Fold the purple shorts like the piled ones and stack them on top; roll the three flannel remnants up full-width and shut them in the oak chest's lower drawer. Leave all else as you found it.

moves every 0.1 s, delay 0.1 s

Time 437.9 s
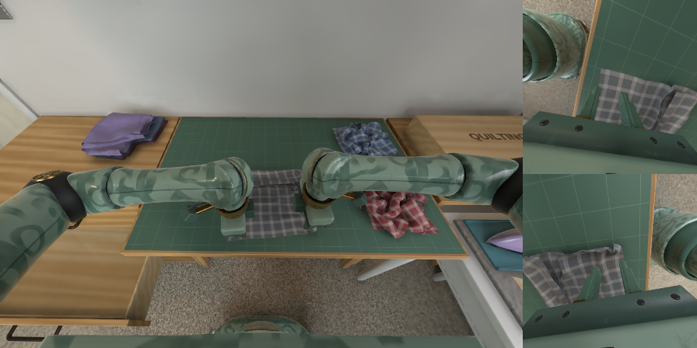C551 R532623305499600504509504401034e603561292 L487623301500600504491496599035e415572295 E500552

R500512496 L500512496
R500513500 L500513499499500500500
R500513500 L500513500
R500513500 L500513500
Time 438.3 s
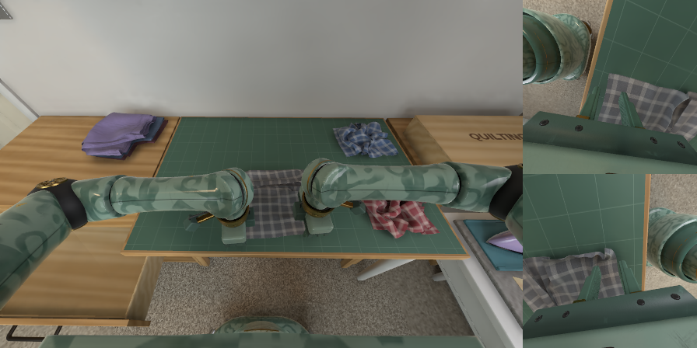C551 R532628303500600503509503400034e603564290 L487628299500600503491497600035e415575293 E500552

R500510500 L500510500
R500505500 L500505500
hold
hold
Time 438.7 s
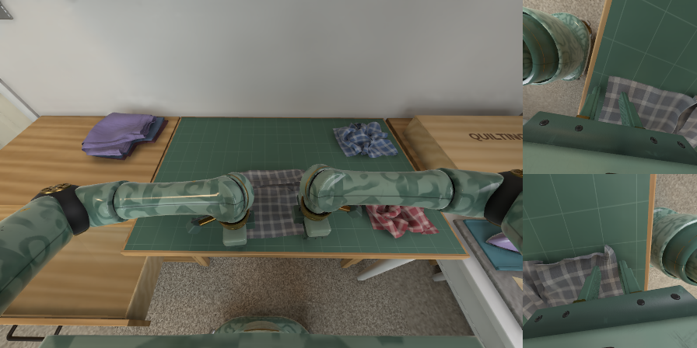C551 R532631303500600503509503400034e603566290 L487631300500600503490497600034e415578292 E500552

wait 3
R500500501
hold
hold
L500502500
R500501500
L500503500
hold
hold
R500501501499500500495 L500503501500500500495
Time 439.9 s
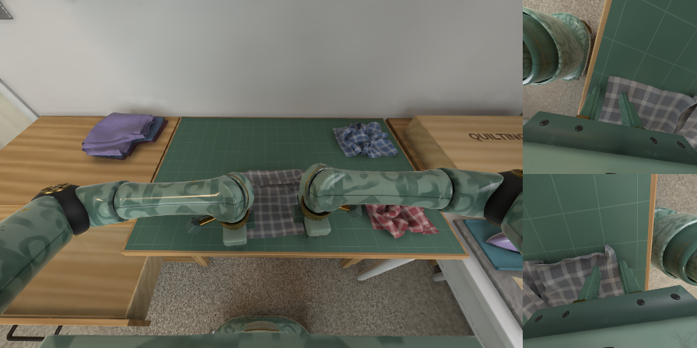C551 R532631304500600503509503400034e603566290 L487631300500600503491497600034e415578292 E500552

R500501503499500500490 L500503502500500500489
R500501503 L500503502
R500501503500500500493 L500503502499501500493
R500501503 L500503503
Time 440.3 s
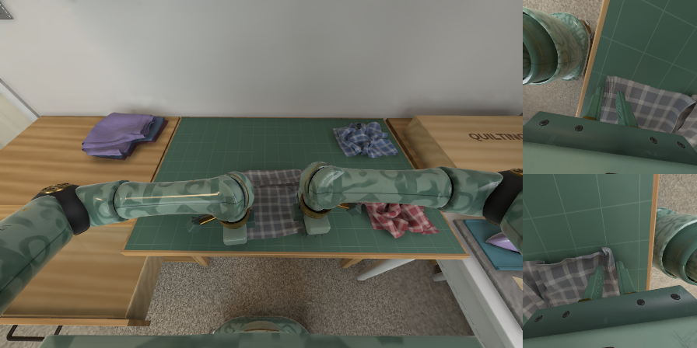C551 R532631305500600502509502400017e603566290 L487631301500600503491497599018e415578292 E500552

R500501503500500500496 L500503503500500500494
R500501503 L500503504
R500501503500500500497 L499503504500500500496
R500501504 L499503504e500505498
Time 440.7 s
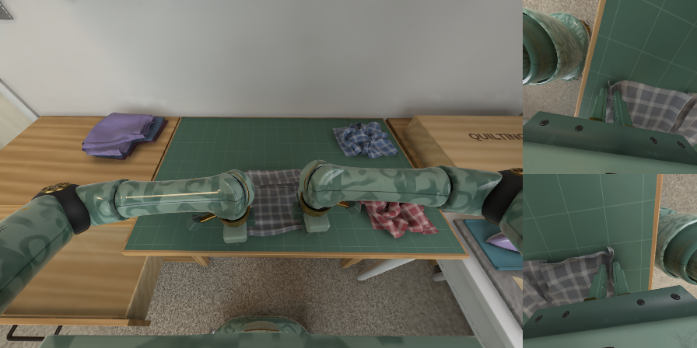C551 R532631306500600502509502400008e603566290 L487631302500600503491497600006e415578292 E500552

R500501503 L499503503500500500503
hold
R500501502
hold
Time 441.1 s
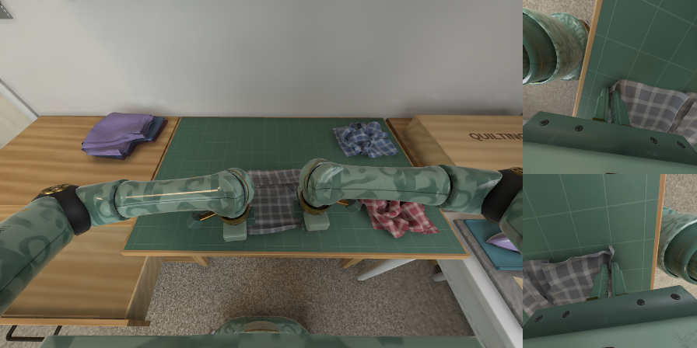C551 R532631306500600502509502400008e602566291 L487630302500600503491497600007e415578292 E500552

R500500500 L500500500500500500500
hold
hold
hold
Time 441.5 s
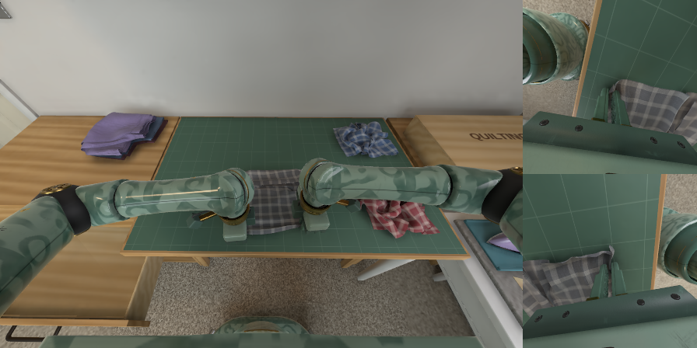C551 R532631306500600502509502400008e602566290 L487630302500600503491497600008e415578292 E500552

hold
R500492500499500500492 L500493501500500500492
R499484501 L499485502499500500500
R499480501 L499481502
R499481501499500500500 L499481502499500500500
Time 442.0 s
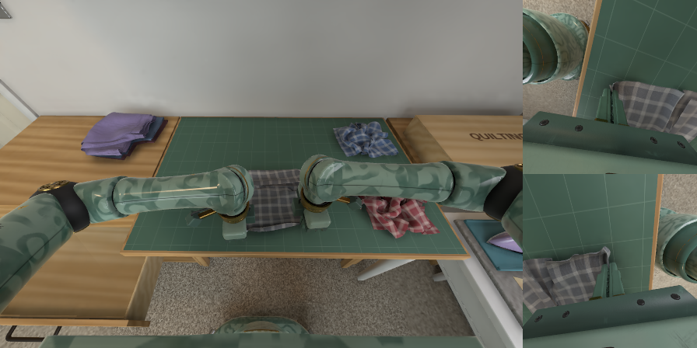C551 R531628306500600501509501400002e603564291 L487627302500600502491498600002e415576293 E500552

R500480501 L500481502499500500500
R499481501499500500500 L500482502498500500500
R499488500 L500488501
hold
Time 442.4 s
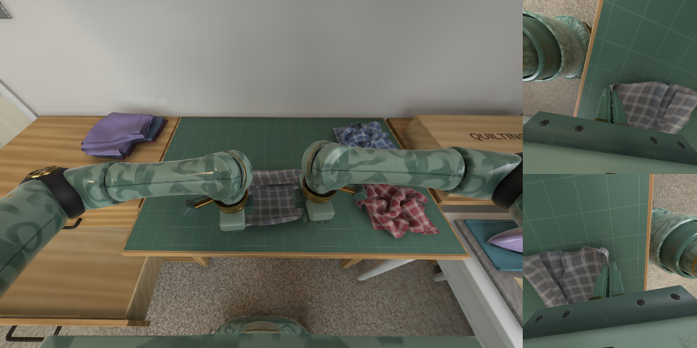C551 R531620307500600500509500400002e603558293 L487619303500600500491500600002e415570296 E500552

hold
L500500499
hold
hold
R500500499
L500500499
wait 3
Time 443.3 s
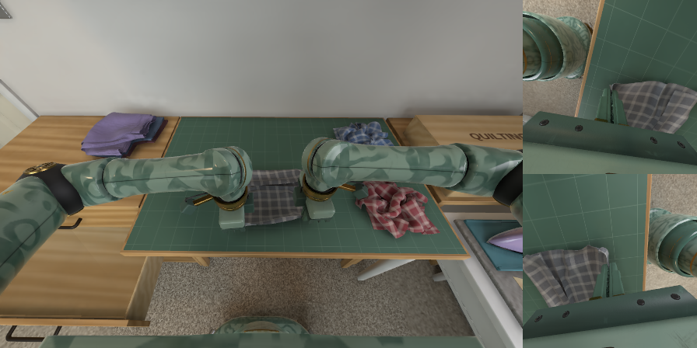C551 R531619307500600500509500400002e603558293 L487618303500600500491500600002e415569296 E500552

R499485501501501500500 L499485502501500500500
R498470502502501500500 L498471504502501500500
R498462503502501500500 L498463506503501500500e499473510
R498463503502501500500 L498464505502501501500e500474509
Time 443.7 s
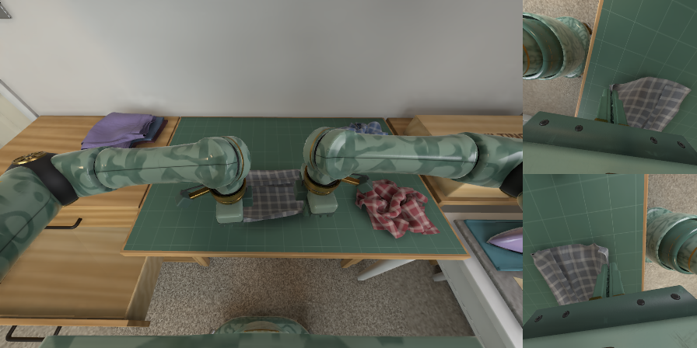C551 R531611308500600502508502400002e603554294 L487611304500600502492498600002e415564298 E500552

R498463504502501500500 L498464506502501501500
R498463503502501500500 L498464506502501500500
R498463503502502500500 L497464506502501500500
R497464503502502500500 L497464505502501501500
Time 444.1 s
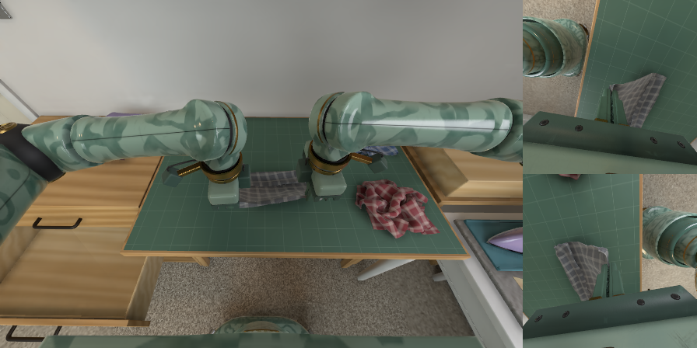C551 R530596309500600505507505400002e602542296 L486596307500600505493495600002e414553302 E500552

R497464504502501500500 L498464506503501501500
R498464503503501500500 L498464505503501500500e499473502
R497464499503501500500 L497464501503502500500e498474500
R496464494503502500500 L496464497502502500500e496471498
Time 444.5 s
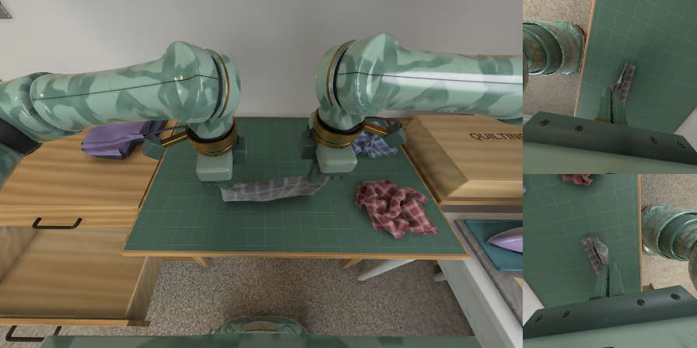C551 R529580311500600509505509401002e601530297 L485580309500600509495491599002e414540303 E500552

R496464492503502500500 L495464495503502500500e498471497
R496464491503502500500 L495464495503502500500
R495464492502502500500 L495465495503502501500
R495464492502502500500e494473494 L496464495503501501500
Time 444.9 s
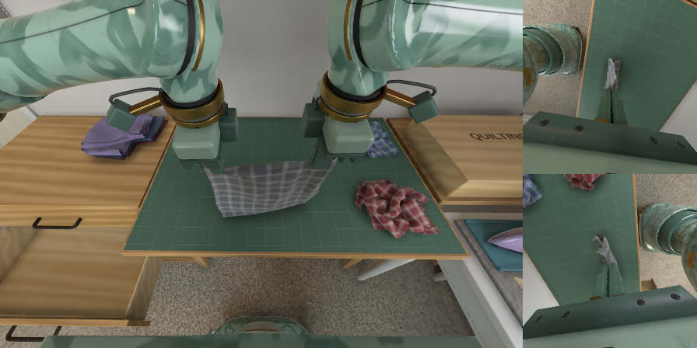C551 R527565308500599513502513401002e600518295 L483565307500599513498487599002e412528302 E500552

R495464492503502500500e495474493 L496464495503501500500
R496465492503501500500e495475492 L496465495503502500500
R496468490 L496469492
R497472488 L497473489
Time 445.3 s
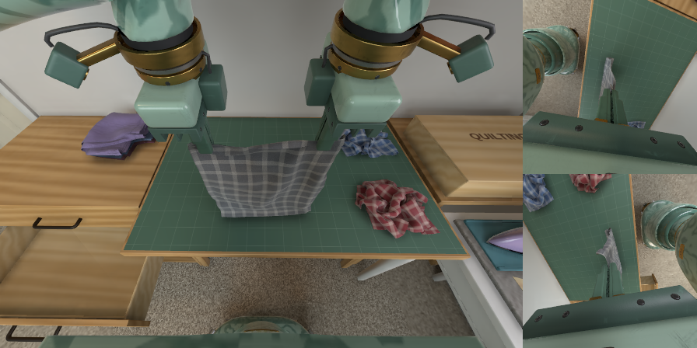C551 R525551305500599517500517401002e598507292 L481551305500598517501483598002e411515299 E500552

R498474488 L498474488
R498474488 L498474488
R498474487 L498474488
R498476488 L499476489e498476486
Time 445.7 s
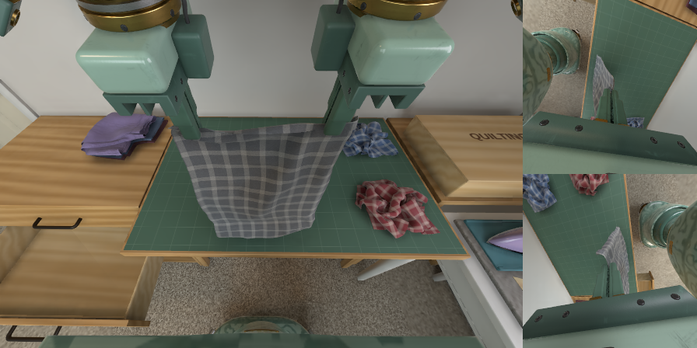C551 R524540300500599517500517401002e596498288 L480540300500598518501482598002e410505294 E500552

R499485492 L499484493e498483489
Le499493495
L500500500
hold
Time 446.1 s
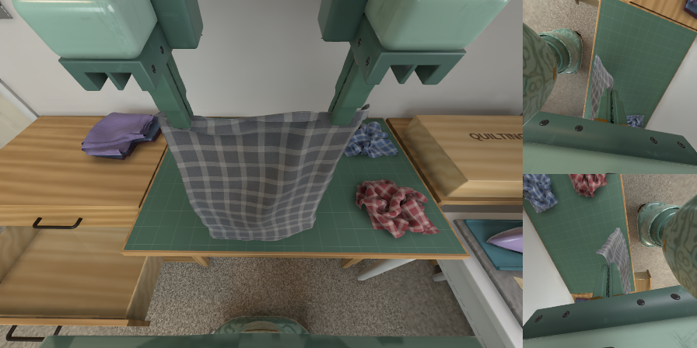C551 R524534298500599517500517401002e595493285 L480534298500598517501483598002e410498290 E500552

hold
R500499499501500501500
hold
hold
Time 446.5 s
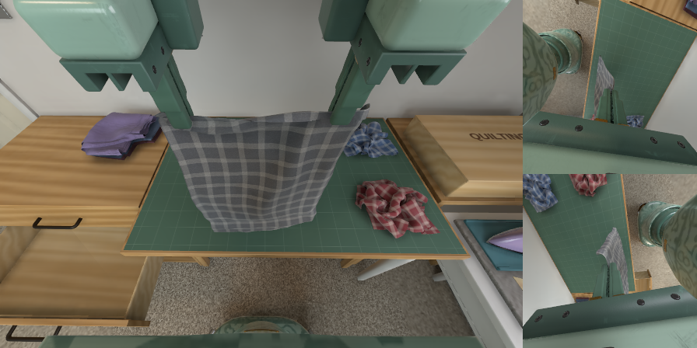C551 R524534298500598517500517402002e596493285 L480534298500598517501483598002e410498290 E500552

hold
hold
hold
hold
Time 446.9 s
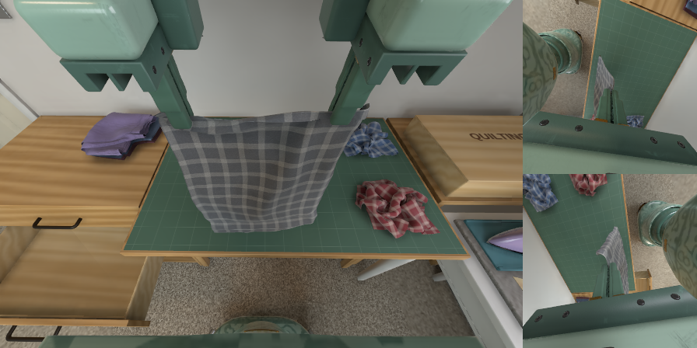C551 R524534298500598517500517402002e596493285 L480535298500598517501483598002e410498290 E500552

hold
hold
hold
hold
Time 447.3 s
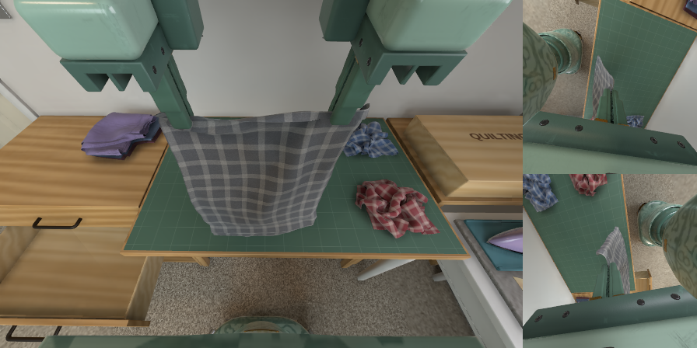C551 R524534298500598517500517402002e596493285 L480535298500598517501483598002e410499290 E500552

hold
hold
hold
hold
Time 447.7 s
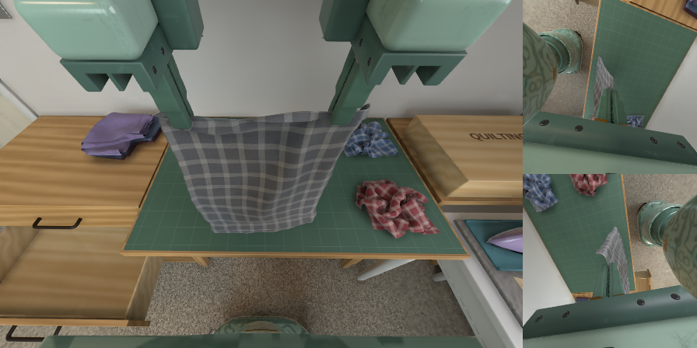C551 R524534298500598517500517402002e596493285 L480535298500598517501483598002e410499290 E500552

hold
hold
hold
hold
